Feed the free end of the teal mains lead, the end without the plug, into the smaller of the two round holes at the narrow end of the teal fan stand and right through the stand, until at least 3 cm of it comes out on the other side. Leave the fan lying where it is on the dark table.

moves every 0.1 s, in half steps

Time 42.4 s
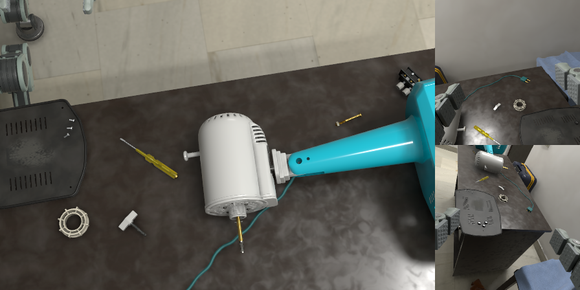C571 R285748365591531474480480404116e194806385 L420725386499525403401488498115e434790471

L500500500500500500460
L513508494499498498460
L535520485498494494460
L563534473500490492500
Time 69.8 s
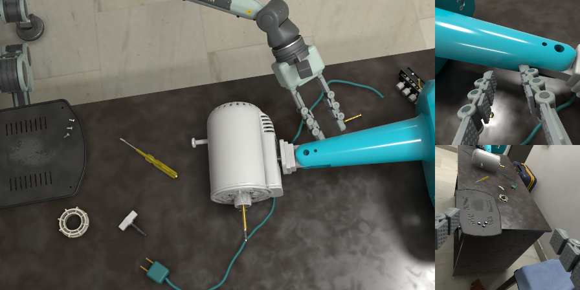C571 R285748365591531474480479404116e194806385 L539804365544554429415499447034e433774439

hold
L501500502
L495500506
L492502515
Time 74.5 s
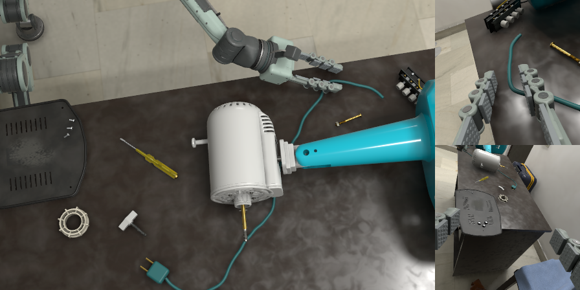C571 R284748365591531474480479404116e194806385 L545821399588546492491500400029e436780467

hold
hold
hold
hold
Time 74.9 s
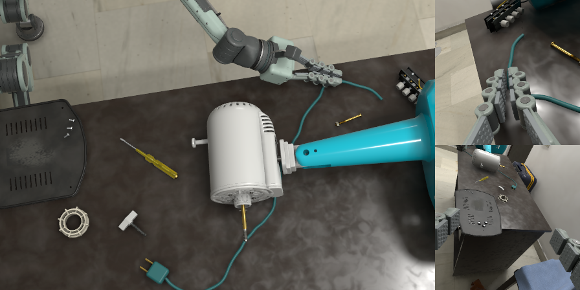C571 R284748365591531474480479404116e194806385 L545821399588546492491500400004e436780467

hold
hold
L509496508
L520480519502502499500
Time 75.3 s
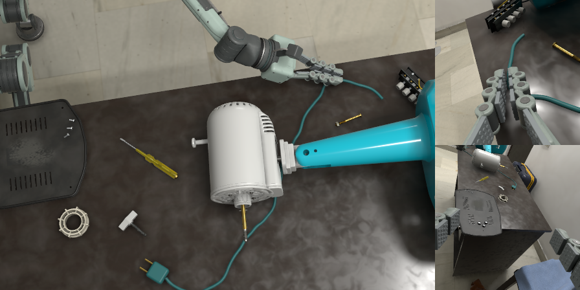C571 R285748365591531474480480404116e194806385 L547821400588546492491500400004e436779467

L527450527507506496500
L523428527517512495500
L508418512527520494500
L494422495533526492500
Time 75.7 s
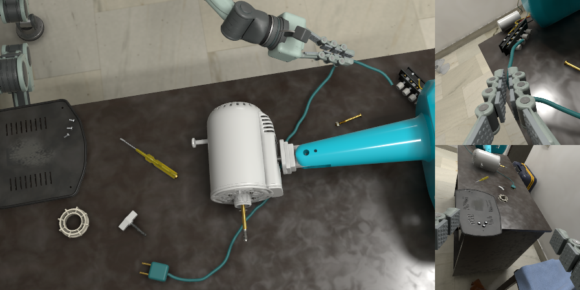C571 R285748365591531474480479404116e194806385 L550805404589544489480516403004e436773471

L482434482534526490500
L474448476536526487500
L469456472536526487500
L469458472536526489500
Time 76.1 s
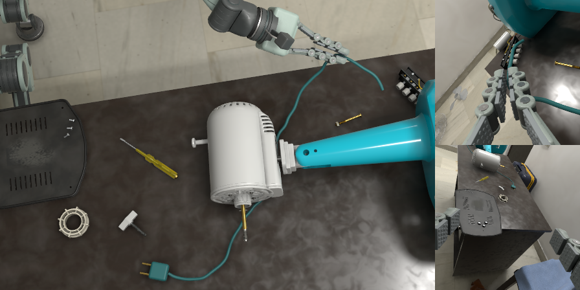C571 R285748365591531474480480404116e194806385 L544794399590541483464544417004e436766475

L470458471536526489500
L470460471536526489500
L470462471536526487500
L470464471535526485500
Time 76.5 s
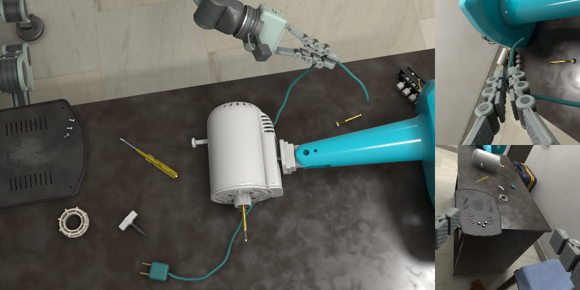C571 R285748365591531474480479404116e194806385 L537785392589538476455567441004e435762477

L473470473535524483500
L475474474535524483500
L477478473535524483500
L477478473534524481500
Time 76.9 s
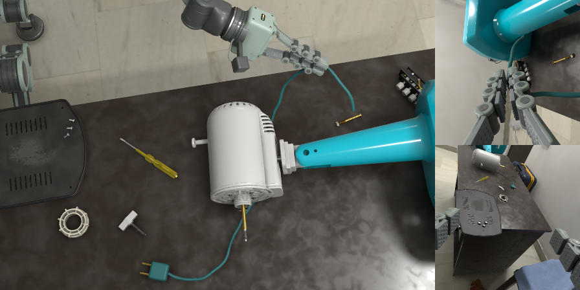C571 R285748365591531474480479404116e194806385 L532779386589534470457585470004e435759478

L477478473534524481500
L477476473534524481500
L477476473535524483500
L477478471535524483500
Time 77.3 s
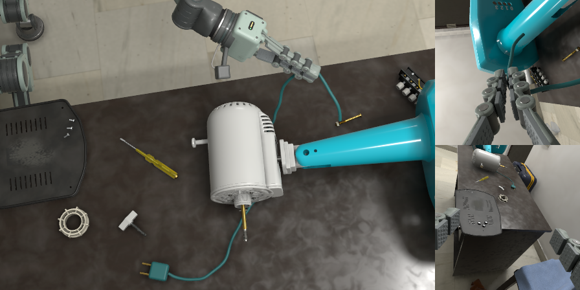C571 R285748365591531474480479404116e194806385 L527774380587532463466594502004e434757479

L476484468535526485500
L476490461536526487500
L476496455536524489500e511558474
L478502454535522492500e512618450
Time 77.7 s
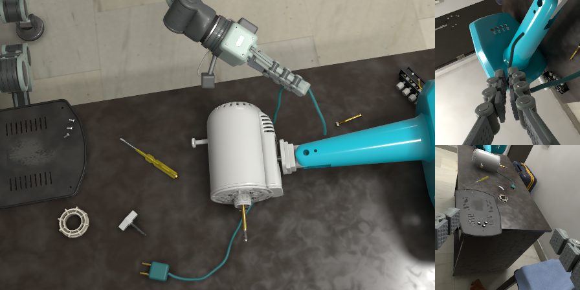C571 R285748365591531474480479404116e194806385 L522772371582536456477592533004e435761476

L481504458531520493500e505624440
L483506463527516494500e498586438
L488500472522512496500e496540453
L489500478516510497500
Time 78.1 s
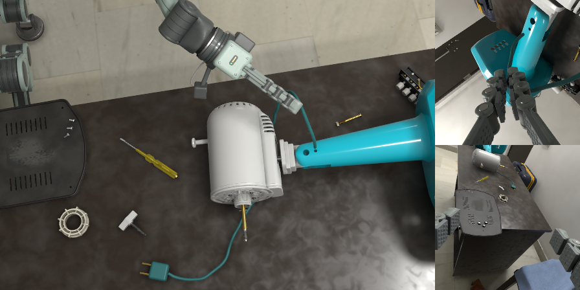C571 R285748365591531474480479404116e194806385 L519773365579542454484585550004e436780464

L495500489508506498500
hold
L500500500
hold
L500500500
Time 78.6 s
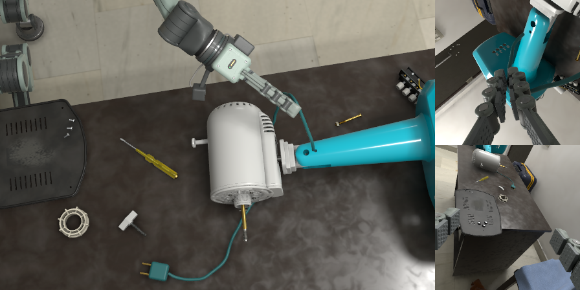C571 R285748365591531474480479404116e194806385 L518773363578542453487584553004e436781462

L503508503
L508518506
L507516504
hold
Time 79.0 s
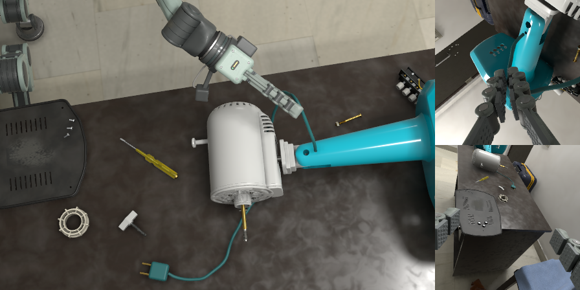C571 R285748365591531474480480404116e194806385 L519776364578542453487584553004e436780464

hold
L499502502
L499506502
L501506502
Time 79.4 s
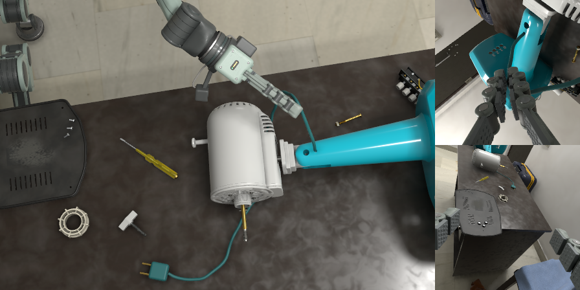C571 R285748365591531474480480404116e194806385 L519777364578542453487584553004e436780464

L502508499
L502510499
L500512500
L501510502
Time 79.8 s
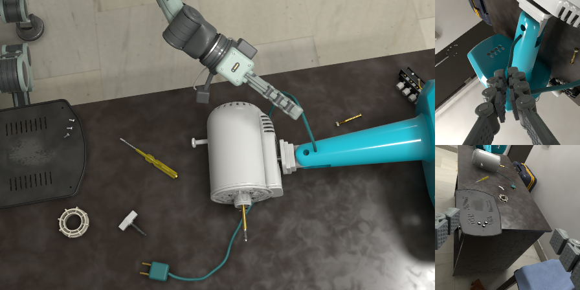C571 R285748365591531474480480404116e194806385 L519779364578542453487584553004e436780465

L502508501
L502508499
hold
hold
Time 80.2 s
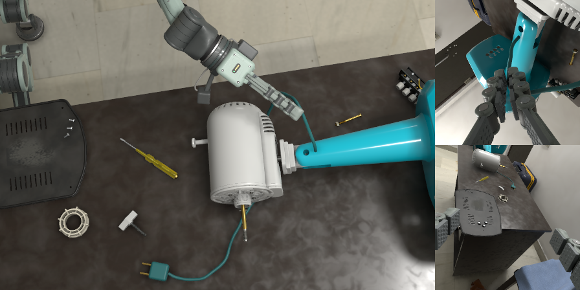C571 R285748365591531474480480404116e194806385 L520780364578542453487584553004e436779466

hold
L499504498498500499500
L501508498496500499500
L501510498
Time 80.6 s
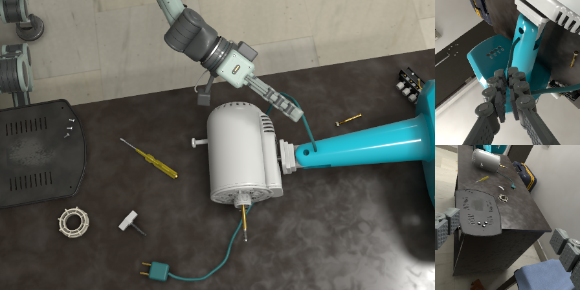C571 R285748365591531474480479404116e194806385 L520781364578541453487585552004e436779466

L501510498
L501508498500498500500
L502510499
L502506499
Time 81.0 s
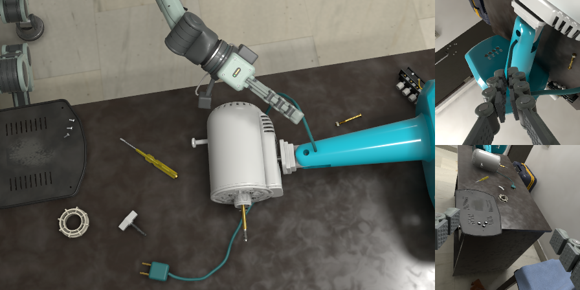C571 R285748365591531474480479404116e194806385 L520783364578541453487585551004e436780466

hold
hold
hold
L501504498
L503508497502502499500
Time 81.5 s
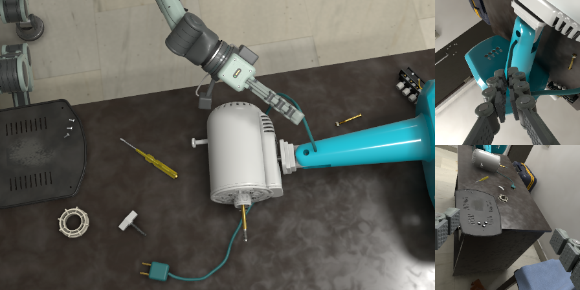C571 R285748365591531474480479404116e194806385 L520783363578541453487585552004e436780466

L505512494504502501500
L505510494506502500500
L504508493509502502500
L503510491509502502500
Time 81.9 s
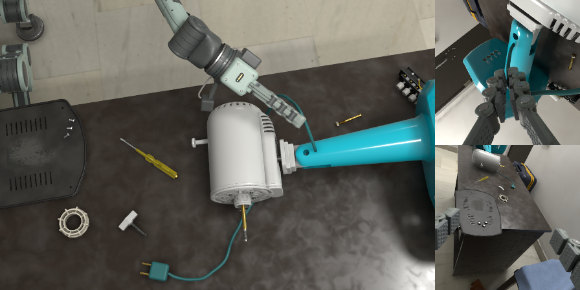C571 R284748365591531474480479404116e194806385 L521785362577543454487582556004e435783463

L505510490509502503500
L505510490511504503500
L503510491
hold
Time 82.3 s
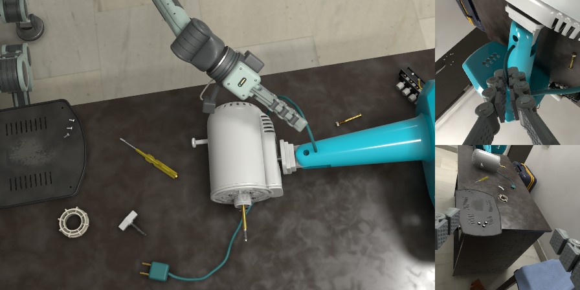C571 R284748365591531474480479404116e194806385 L522785361576546455488579560004e435784458

hold
hold
L505502496511502507500
L507494494520506511500
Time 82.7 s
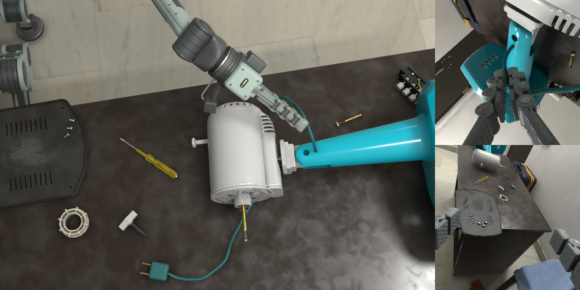C571 R284748365591531474480479404116e194806385 L523784361575550457486575564004e435785456

L503494491521508508500
L503496491521508506500
L505498490519506507500
L505498490516506506500
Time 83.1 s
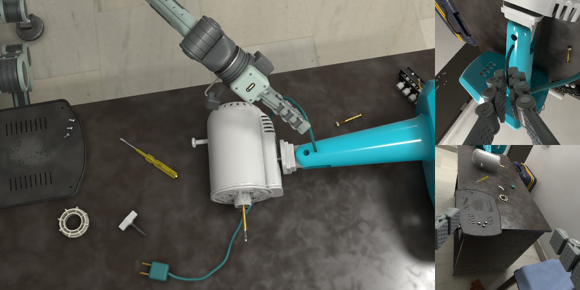C571 R284748365591531474480479404116e194806385 L523782359570560460487565575004e433782444

L505502494511504503500
hold
hold
hold
L505506496507504502500
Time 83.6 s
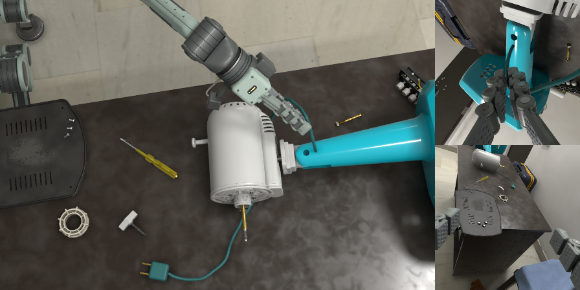C571 R284748365591531474480479404116e194806385 L523782358569562462487562577004e433781441

L506506492513506502500
L503508491514508504500
L504510493512508505500
L505512496509504502500
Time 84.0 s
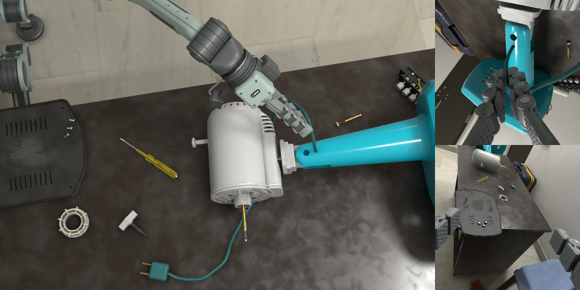C571 R284748366591531474480479404116e194806385 L524781357566566463490555583004e431777435

hold
L501512498
L500504500501500502500
hold
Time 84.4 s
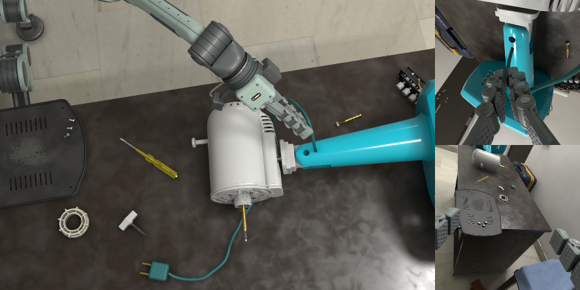C571 R285748365591531474480479404116e194806385 L524782357565567464491554584004e431777435

L502502499
L503506497502502501500
L503508495504504501500e499488498
L504510493511506501500e496476493
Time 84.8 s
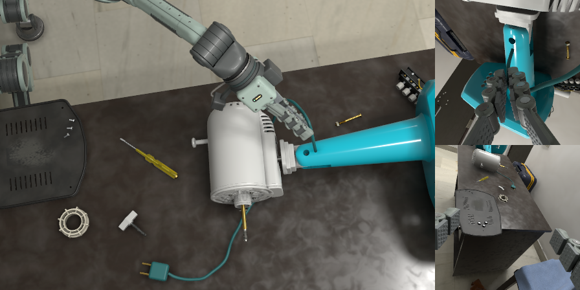C571 R285748365591531474480480404116e194806385 L525783356565568465492552585004e431776434

L506510492515510502500
L505512490517514501500
L503514489519516501500
Re500498500 L503512491519516501500e484460469
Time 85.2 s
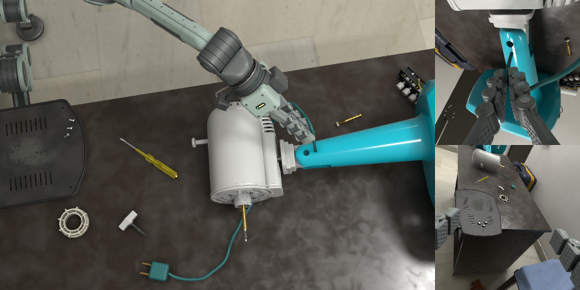C571 R285748365591531474480479404116e194806385 L526785354561572467500541591004e428769428

L502510493516514499500e488460472
L503506497510508499500e489476483
L502504499
hold
